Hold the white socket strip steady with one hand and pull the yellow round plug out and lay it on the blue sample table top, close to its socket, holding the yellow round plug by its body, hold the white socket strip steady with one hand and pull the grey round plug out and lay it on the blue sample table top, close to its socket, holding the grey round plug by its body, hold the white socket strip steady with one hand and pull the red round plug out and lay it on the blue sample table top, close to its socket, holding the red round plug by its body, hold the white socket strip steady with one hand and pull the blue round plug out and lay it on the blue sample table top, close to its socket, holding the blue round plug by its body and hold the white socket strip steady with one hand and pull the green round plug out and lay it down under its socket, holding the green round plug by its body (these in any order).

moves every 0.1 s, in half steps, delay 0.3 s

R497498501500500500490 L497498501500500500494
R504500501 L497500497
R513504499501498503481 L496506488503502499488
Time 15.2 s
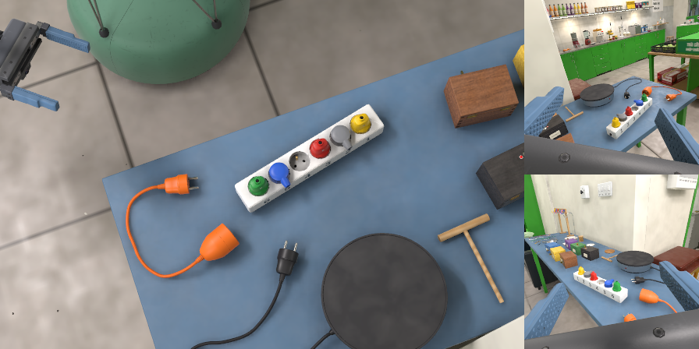C574 R404831387594507466468480407110e286929434 L536820460476507403411537525110e561926572

R534512496500494506500 L492516471507504498500
R556518493500490511490 L489528451512508496494
R576530490501486515500 L484540434519510496500
R588536488504484519490 L482552425523514496494
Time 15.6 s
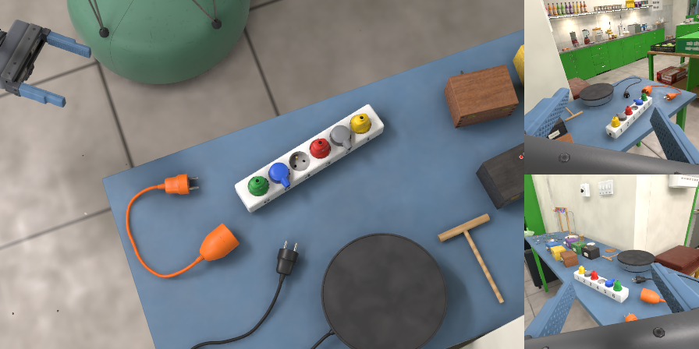C574 R407832386594509467470480407091e287929432 L536822457475509404411537527098e562925572

R594542489502480522500 L479560419526516493500
R596546489503478525490e567474446 L478564417529518492494e527460450
R593546491503478527500e573474449 L479562419531518492500e523462438
R593546491503476527491 L479562419531518492494e519466428
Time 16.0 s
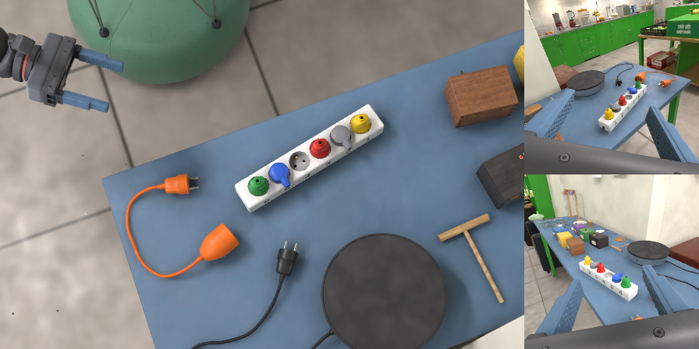C574 R425840383595522478483478404071e296924422 L533833442467524409416535540086e568918567

R596544489503476527500 L479562419531520492500e513468421
R596546489503476527490 L480564418533520493496e506472410
R592544490503478527500 L481562420533518493500e499476406
R589544491503478527500 L479562421531518492500e493480401
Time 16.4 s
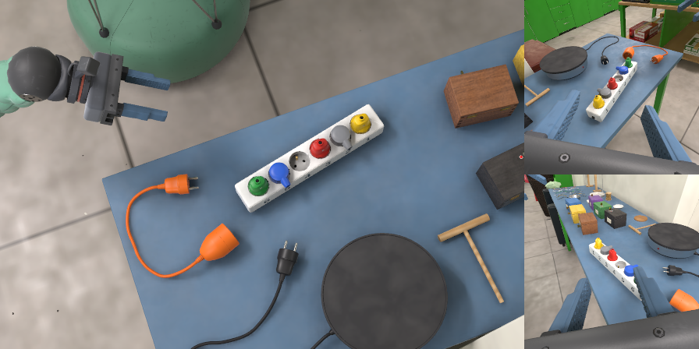C574 R445850381592539495503479402052e311918412 L529846425457544421424529558074e572911554

R590542489503476527500 L479560421531520492500e485482398
R590542489503476525500 L480558422531520492500e481482397
R592544488503476527500 L481560420529518492500e475482396
R590546489503478527497 L482560423527516491500e471486401
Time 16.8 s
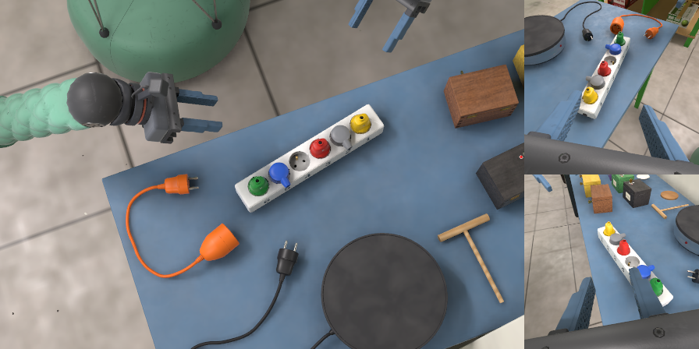C574 R465860378582556510523484404042e329910403 L525860408450562440434517573070e571906536

R590540489502480524500 L483554427524514492500
R590542489502480524497 L483548432519510494500
R586538488501482520500 L486536448512506496500
R577534489501486515500 L491522467508504497500
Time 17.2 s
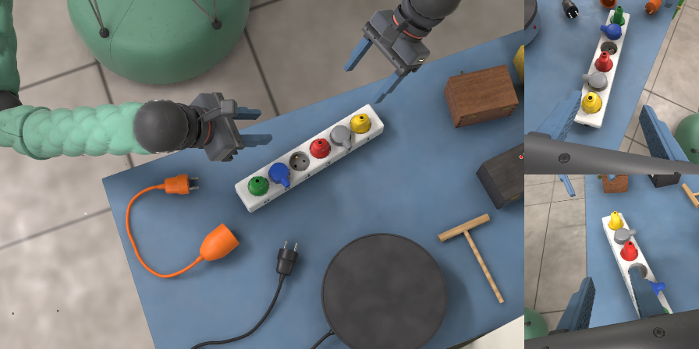C574 R484870375568569524541492409039e349902398 L522873392447575460444505583070e566902516

R559524492500492511500 L496508483
R536512495499494508500
R516506497 L496498500500500500500
hold
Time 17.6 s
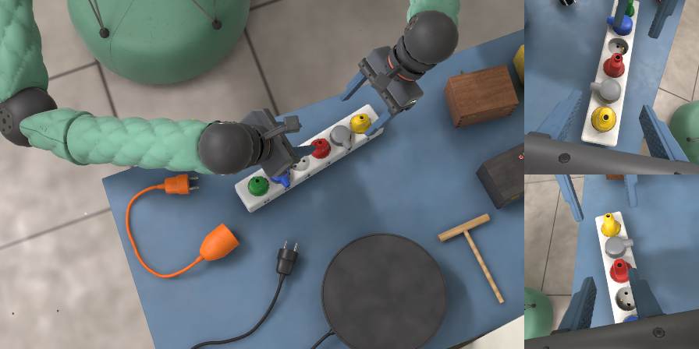C574 R500878373556577532551499414039e366894396 L521879383447579468448500585070e563901508

hold
hold
R498496499
hold
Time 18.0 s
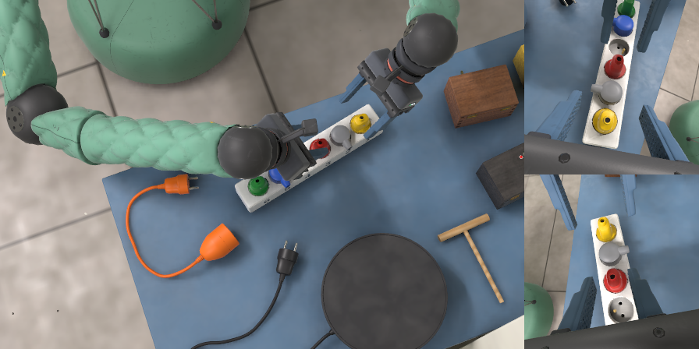C574 R503879373554578533552500415039e368893396 L520879383447579468448500585070e563901508

R497496501
L497492503
L495492502
hold
hold
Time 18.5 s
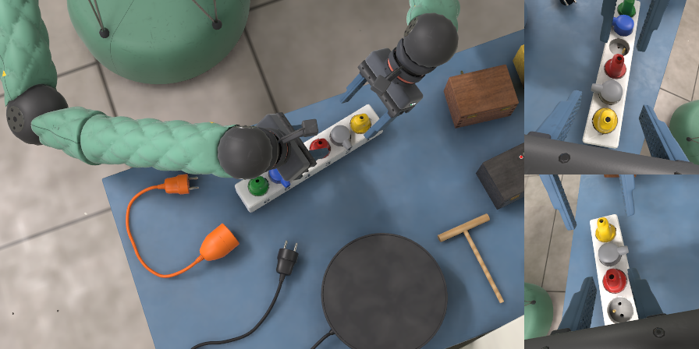C574 R503879372554578533552499415039e368893396 L520879383447579468448500585070e563901508

hold
L496504500
L494516500
L489536496
L486552492
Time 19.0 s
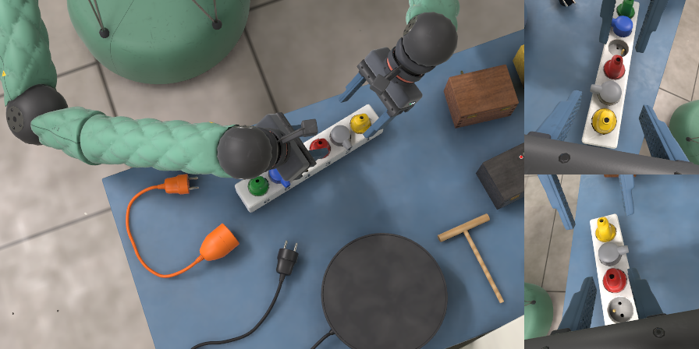C574 R503879372554578533552499415039e368893396 L520879383447579468448500585070e563901508

R499502502 L482556491
R502510505e514512508 L482552491
R505526508502500501500e515520512 L484540492
R509538510e514524514 L489532496501500498500
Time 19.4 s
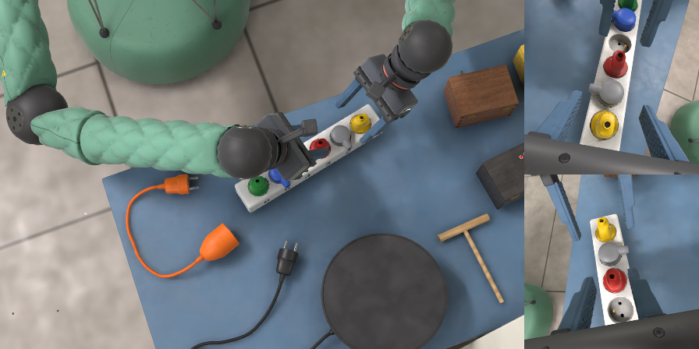C574 R503879372554578533552499415039e368893396 L518887382447579468448500585070e561905510

R509538510 L494520500
R505530508 L496512500500500500460
R502518505 L497502501498500499460
R499510502 L497498501498500499460
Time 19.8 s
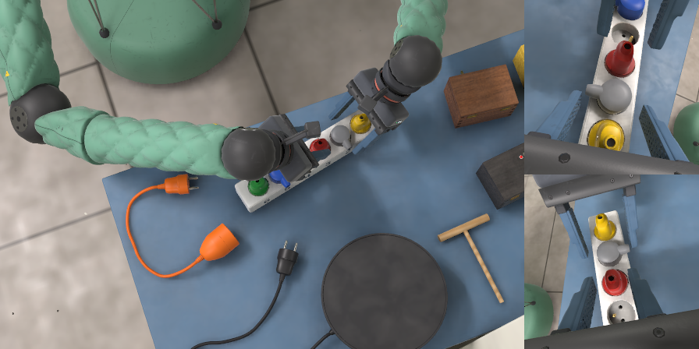C574 R505885374553578533552501415039e369897398 L516896381448579468448500585070e560908510

L497496501500500500490
L497496501500500500490
R497498501 L497496501500502500490
R497498501500500500461
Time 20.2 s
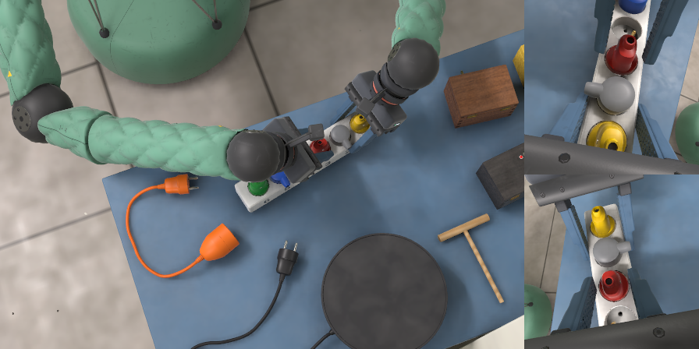C574 R505890374554578533552500415039e369899399 L515897381448579468448500585055e559909511

hold
hold
hold
hold
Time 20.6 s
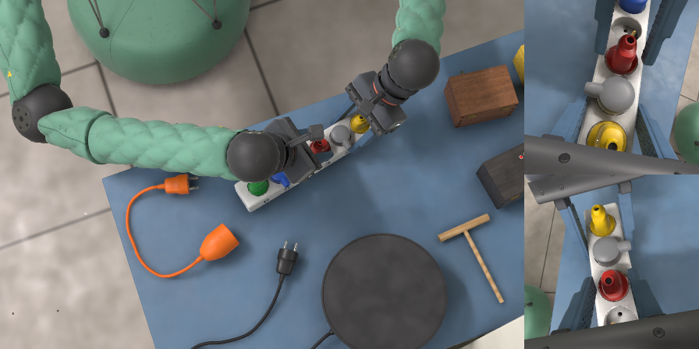C574 R505890374553578533552501415031e369899399 L515897380447579468448500585055e559908511

hold
hold
R497494501
R497492503
R495492502
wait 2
R497492501 L499502502
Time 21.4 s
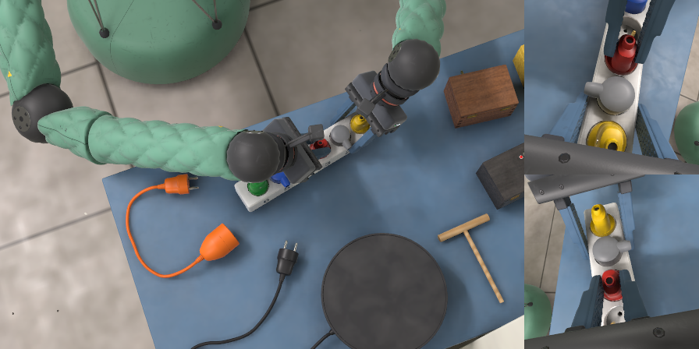C574 R505890374554578533552500415021e369899399 L515897381447579468448500586055e559908511

R499492502 L499508502e489512494
R505490504 L499512502
R506488507 L498516499
R496488500 L498518499
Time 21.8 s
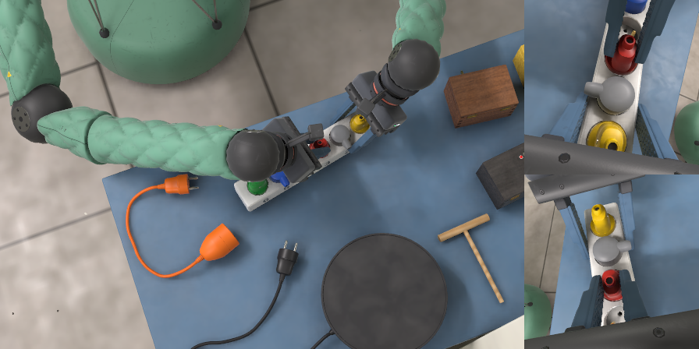C574 R505890375553578533552500415021e369899399 L515897381447579468448500586055e559909511

R485488494
R493488497 L494518498
R505488504
R498488499
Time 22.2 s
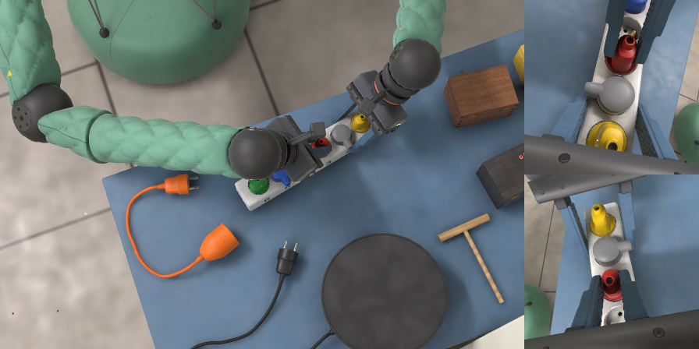C574 R506890375554578533552500415021e369899399 L516897381447579468449500586055e559909511

R487488495 L496518500
R494488500
R504488506
R497488501
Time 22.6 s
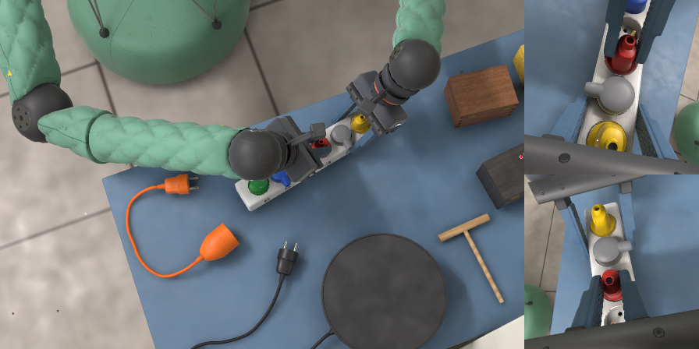C574 R505890375554578533552500415021e369898399 L516897381447579468448500586055e559909510

R487488495
R494488498
R505488504e520500503 L496518500
R497488501
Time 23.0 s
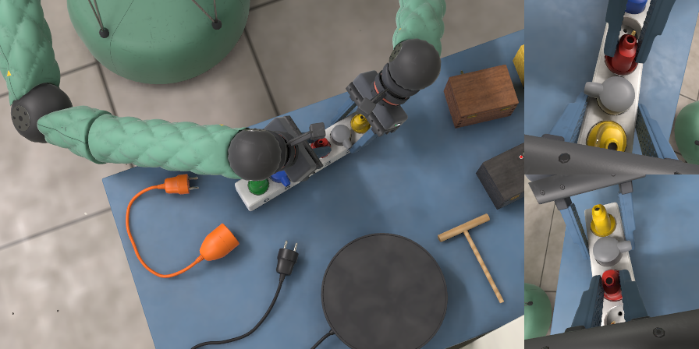C574 R505890375554578533552500415021e369898398 L516897381447579468449500586055e559909510

R487486495 L496518500
R494486498
R505488504
R497486501
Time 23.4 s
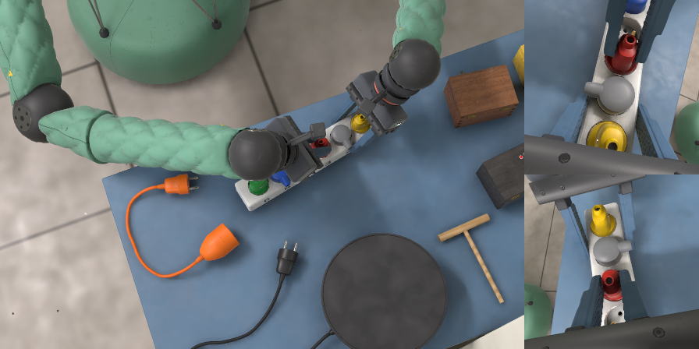C574 R505889375553578533552500415021e369899399 L516897381447579468449500586055e559909510

R487486495 L496518500501500498500
R494486500
R504486506
R497486501
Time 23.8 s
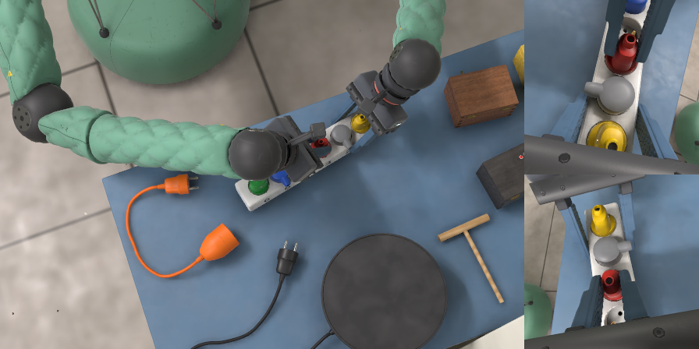C574 R505889375553578533552500415021e369898398 L516897381447579468449500586055e559909510

R487486495 L496518500
R494486498
R505486504
R497486501
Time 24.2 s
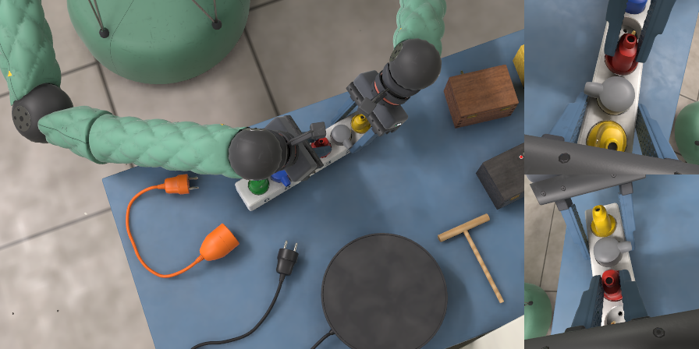C574 R505889375553578533552500415021e369898398 L516897381447579468449500586055e559909510

R487486495 L496518500
R492488499
R504486506 L496518500
R497486501
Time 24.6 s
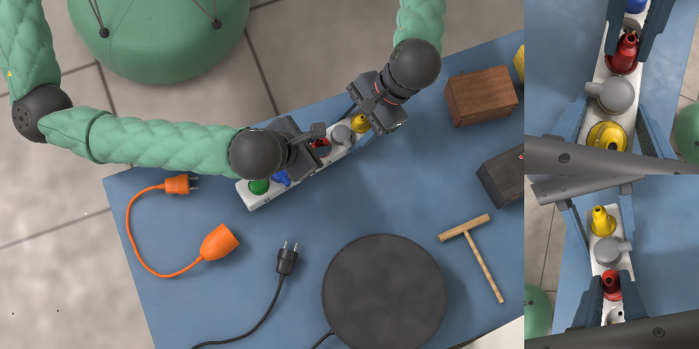C574 R505889375553578533552500415020e369898398 L516897381447579468449500586055e559909510

R487486495e503504503 L496518500
R494488498
R504486506
R497486501
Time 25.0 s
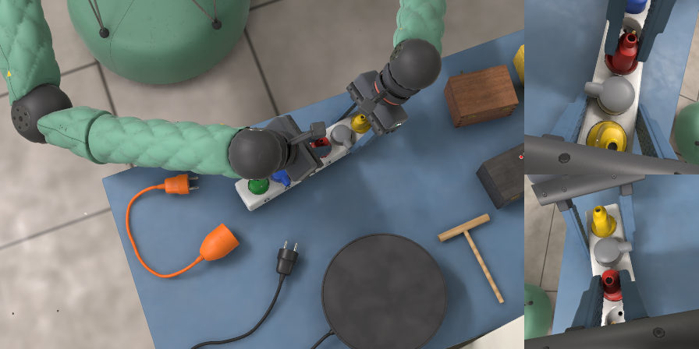C574 R505889375553578533552500415020e369898398 L516897381447579468449500586055e559909511

R487490495
R494494498
R507496505
R505496504
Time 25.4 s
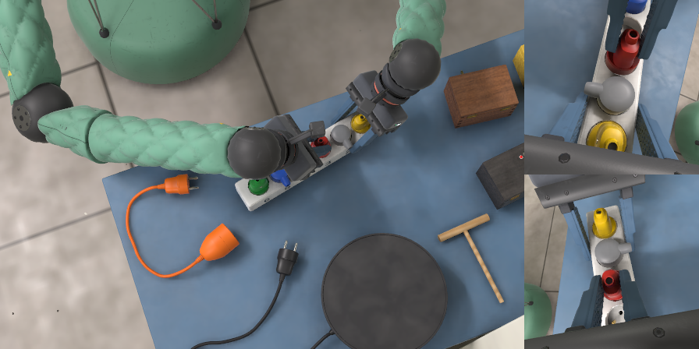C574 R505888375554578533552500415020e369898398 L516897381447579468448500586055e559909511

R497496501
R493492497
R494490498
R496486500
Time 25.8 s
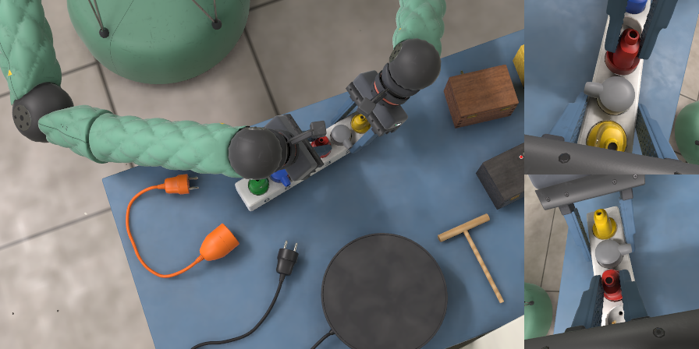C574 R506888375553578533552500415020e370897398 L516897381447579468448500586055e559909511

R496484500
hold
hold
hold
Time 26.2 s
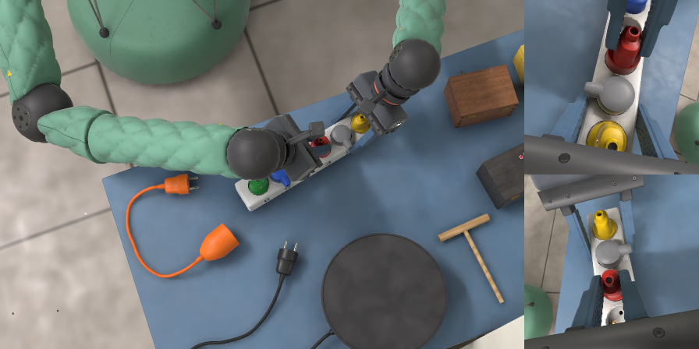C574 R506886375554578533552500415020e370897398 L516897381447579468448500586055e559909511

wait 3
R498496499
R498490499
R497480501 L496516500
R497472501 L496514500
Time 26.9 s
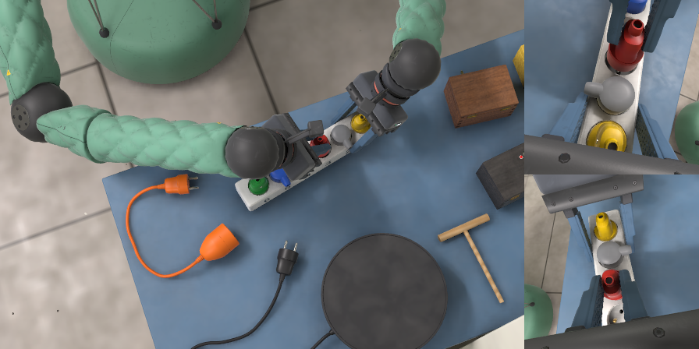C574 R505885375554578533552500415020e370896398 L516897381447579468448500586055e559909511

R497470501496496500500 L496510500
R498474499491490501500 L496508500
R497482497482484502500 L496504500
R497490497475478503500 L496500500
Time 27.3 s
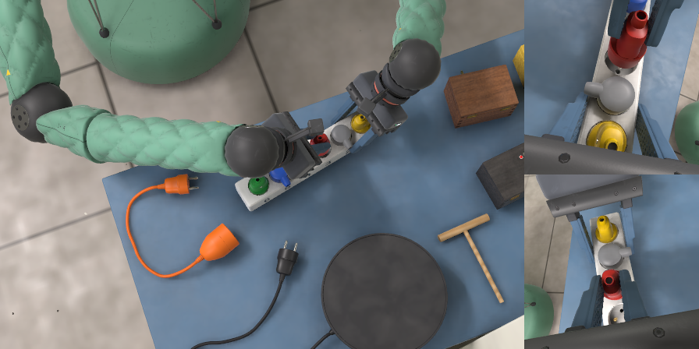C574 R505882374553578533552500415020e370894397 L516897381447579468448500586055e559909511

R498494495473474505500
R498496493471470504500e519470494 L496498500
R497500490470470506500
R497498490471472504500
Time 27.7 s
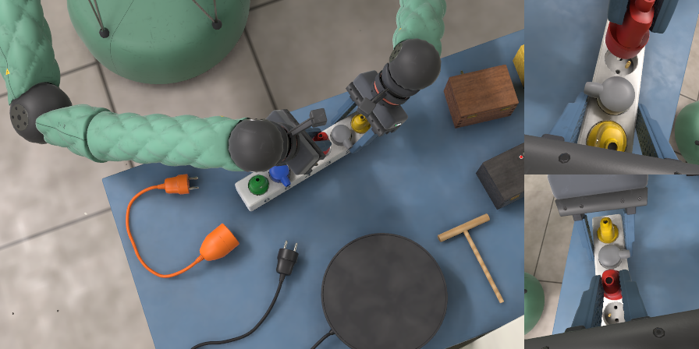C574 R505879374548583529563490423020e372887395 L516897381447579468448500586055e559909511

R498498489471472504500
R501498487471472504500
R503498486470472506500
R503498486471472504500
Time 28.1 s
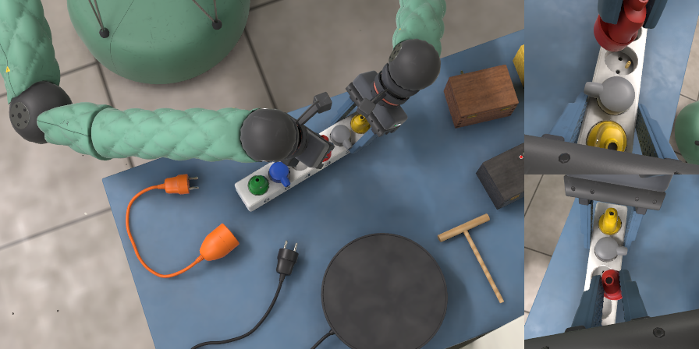C574 R505880371540590520578479441020e373881393 L516897381447579468448500586055e559909511

R504496484471472504500
R502498484471472504500
R505496482470470506500
R505502482471472504500
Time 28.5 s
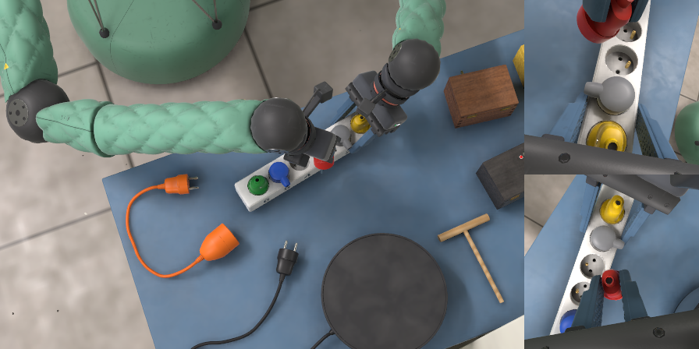C574 R506880368534594508588471463020e374875391 L516897381447579468448500586055e559909511

R506506483471470504500e511490500
R504516484471472504500e508498501
R504526484471472504500e504504501
R504530484471472504500
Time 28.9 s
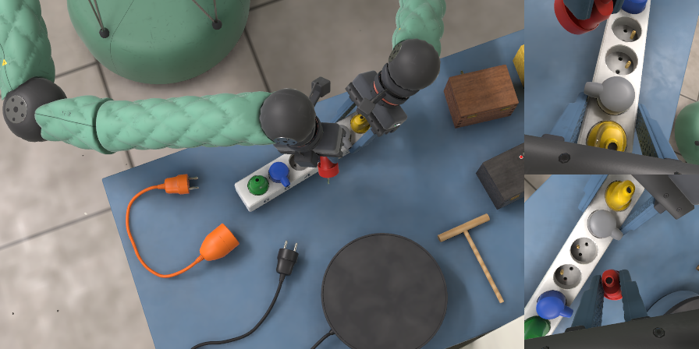C574 R508881364530595495594469488020e374870390 L516897381447579468448500586055e559909511

R504534484471472504500
R504532484471472504500
R503530486471472504500
R504526491471470504500
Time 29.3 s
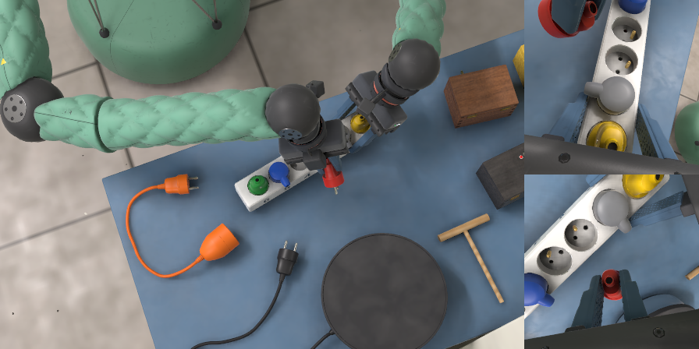C574 R509887361529594482595473514020e373870390 L516897381447579468448500586055e559909511

R503520493471470504500
R503518493471470504500
R501514492471472504500
R501512492471472504500
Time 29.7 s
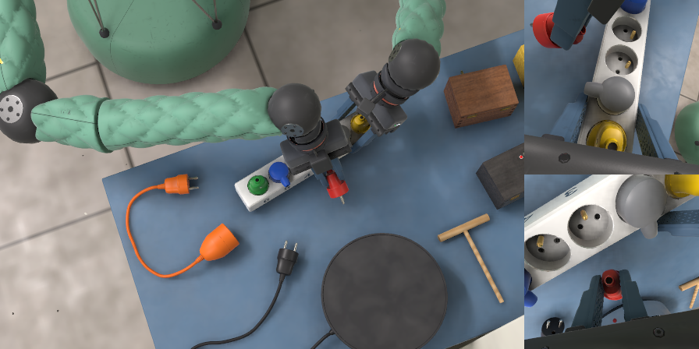C574 R511893358532590469590481538020e370869389 L516897381447579468448500586055e559909511

R501508496475476503500
R501506498480480503500
R498504499487488501500
R497500501494494500500
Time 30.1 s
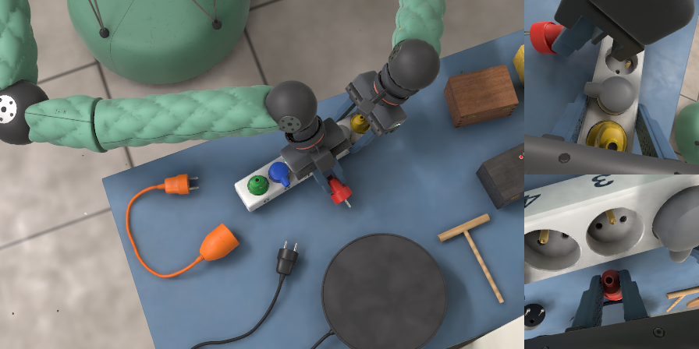C574 R511897356536583458581494558020e366868388 L516897381447579468448500586055e559909511

R497498501498498499500
R497498501
hold
hold
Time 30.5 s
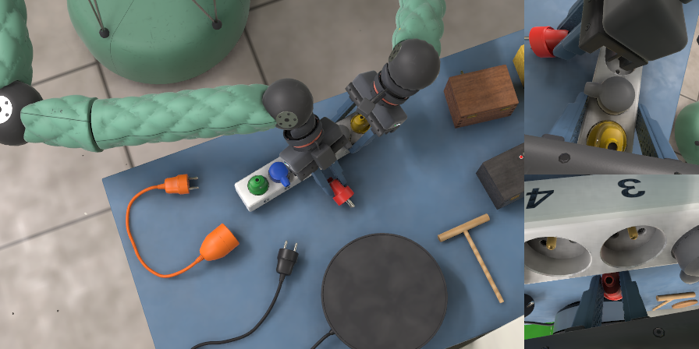C574 R512898356539580454576500565020e365868388 L516897381447579468448500586055e559909511

R497496501500500500524 L497498501501500498515
hold
hold
hold
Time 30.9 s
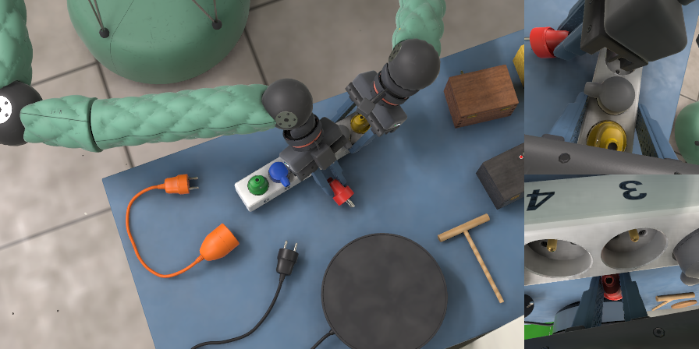C574 R512898356539580454576500565020e365868388 L516897381447579468448500586055e559909511

hold
hold
hold
hold
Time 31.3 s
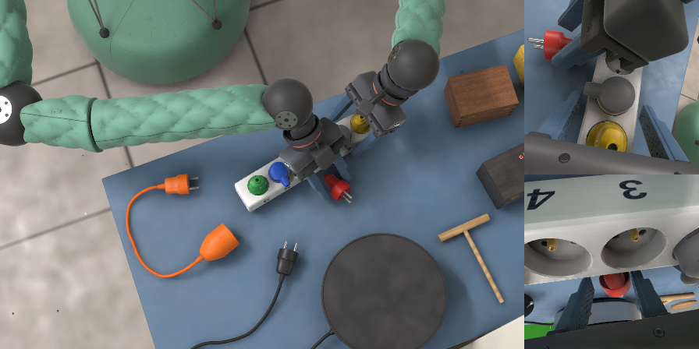C574 R512898356539580454576500565044e365868388 L515898381448579468448500586070e559909511

hold
hold
hold
R497490501
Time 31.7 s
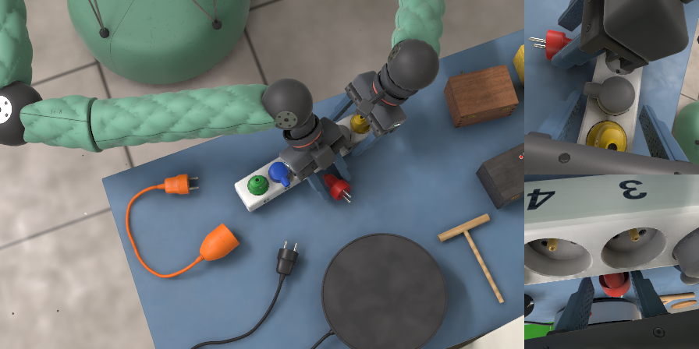C574 R512898356539580454576500565044e365868388 L515898381448579468448500586070e559909510

R497482501
R497466501e510498502
R497454501
R496442500503502499500
R491436501504506500496
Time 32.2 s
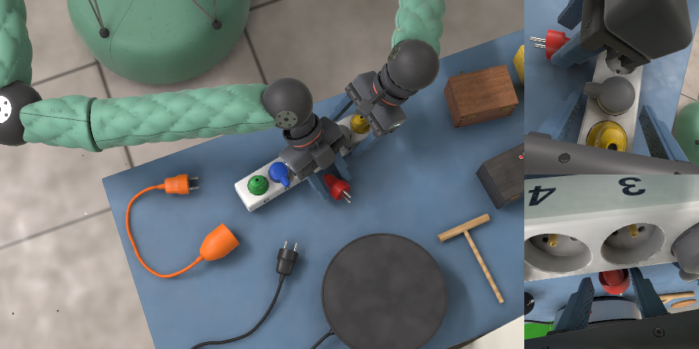C574 R511896356539580454576500565044e365867388 L516898381448579468448500586070e559909511

R483438500511512500500
R478446502516518497500
R468458499521524495500
R460470498526528495500
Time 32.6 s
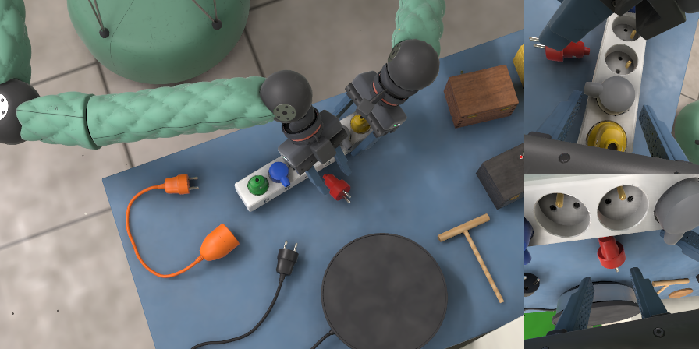C574 R511885356538581455578498563040e365862387 L516898381448579468448500586070e559909511

R450482496527530495500e491518501
R445490498527530495500
R439496498527530495500
R435498497527530495500 L496494500
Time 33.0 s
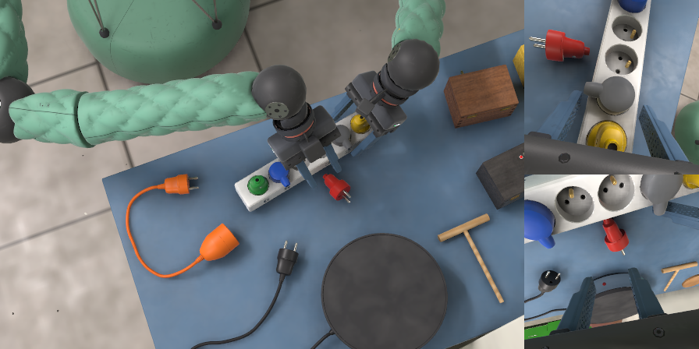C574 R504878356533586462587487547040e363861386 L515898381448579468448500586070e559909510

R435500497527530495500 L491486496
R433502496527530495500 L480480490501500498500
R437502497527530495500 L463476479501500496500
R441504499529532496500 L445478471502500494500
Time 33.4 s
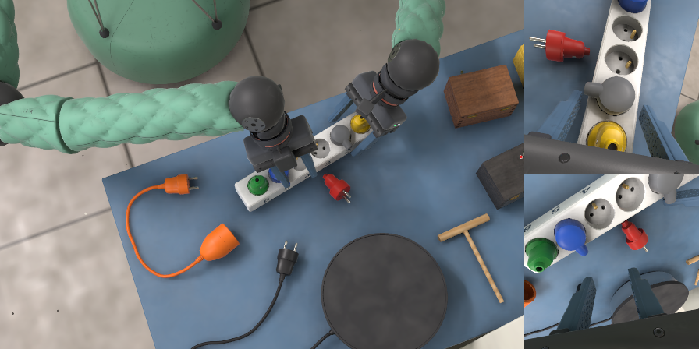C574 R492878355529592473594477524040e355865386 L515897380448579468448500586070e559909510

R449502498529532496500e483530506 L431484463505502493500e462492432
R456502498527530495500 L426494459505502493500
R463504501527530495500 L426506459505502493500
R471502502527530495500 L438514466503500493500
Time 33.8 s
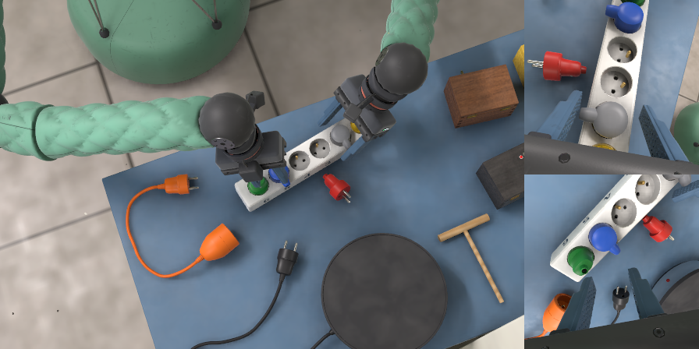C574 R480879354528595485596472497040e347869386 L507893376450581469448500586070e555906501

R483500506527530495500 L455514477502500494500
R489500507527530495500 L471512487
R495500507527530497500 L487506495
R500500504527530495500
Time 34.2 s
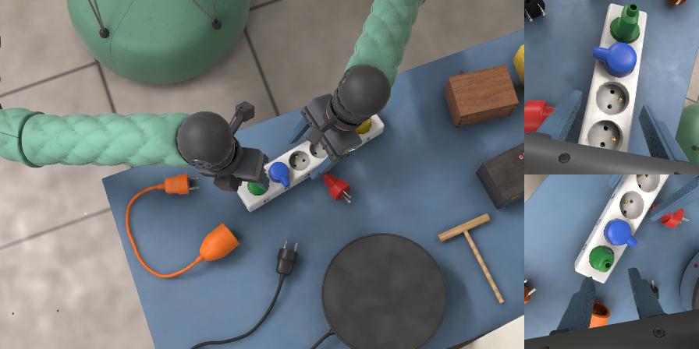C574 R473880354529596498591472471040e344874387 L494896368454584473449500586070e549905491

R502502505527530495500
R502500507527530495500
R502498507526530495500
R502498505526530495500 L497496501
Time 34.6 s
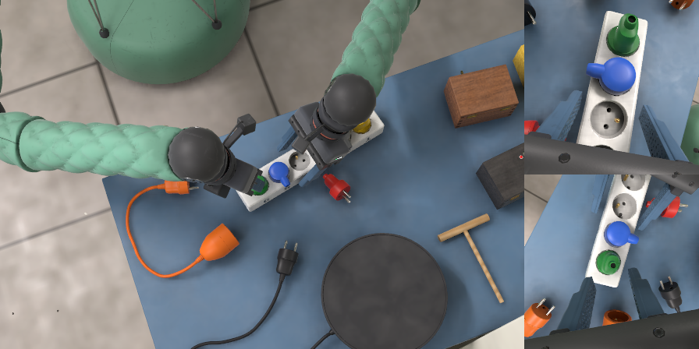C574 R472880355533594510582477447040e344877388 L491897366454585473449500586070e548905490

R500498504527530495500e511532511
R500496504527530495500 L497498501
R500498504526526495500
R501496503521522495500
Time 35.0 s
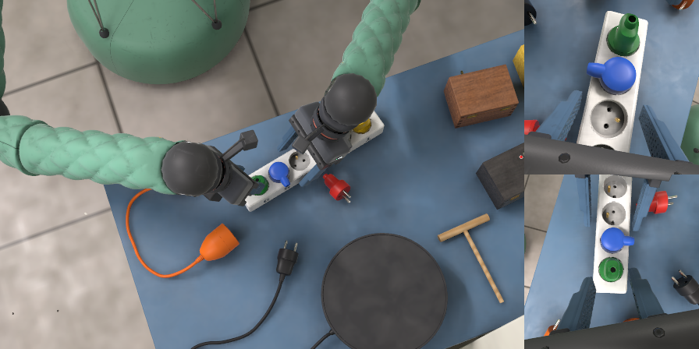C574 R473881356539590520568487428040e345882390 L491897366454584473449500586070e548905490

R501496503514516497500
R499496502509512499500
hold
L499496502
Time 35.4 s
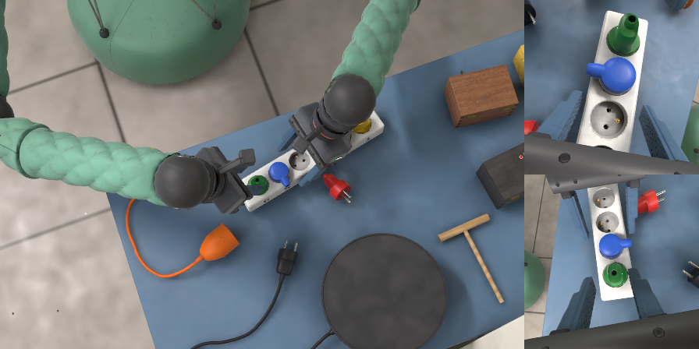C574 R473881356546585527553498415040e344886391 L491897366454585473449500586070e548905491

R499498502
hold
hold
hold
R501500503 L500498500
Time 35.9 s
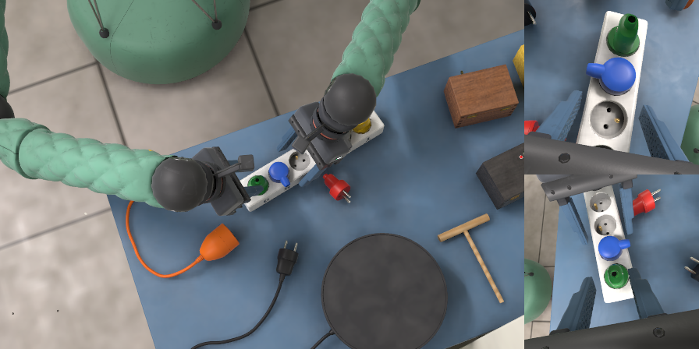C574 R474881356547584527550500414040e344887391 L491897366454584473449500586070e548905491

R505504504 L502498501501498498460
R509518505 L500498500501498498460
R511530506500498500500 L500496500500500500460
R511534506 L499498502500500500460
R509530505 L499498502500500500490
R505520504 L499498502500500500490
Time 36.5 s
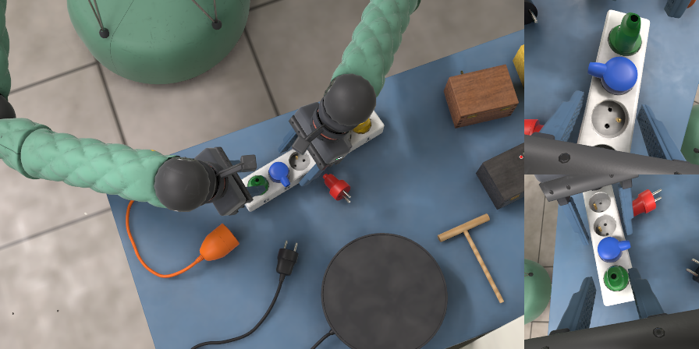C574 R475884357547584527550500414040e345888392 L491897366455585473449500586054e548905490

R500512504 L497498501500500500490
hold
R499498502
hold
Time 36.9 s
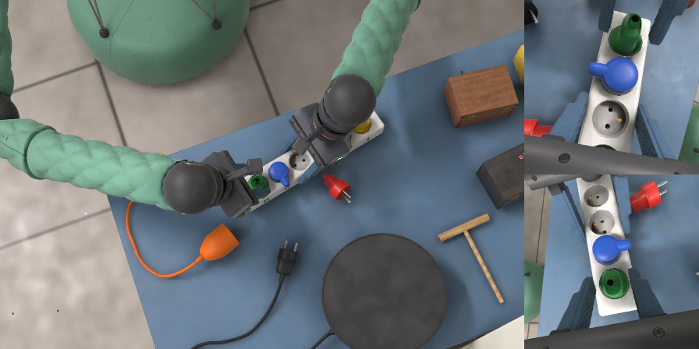C574 R477890357547584528551500414040e345891393 L492897366455585473449500586054e548905490

R499496502501498498460
L499498502
R499498502500500500500
R499496502
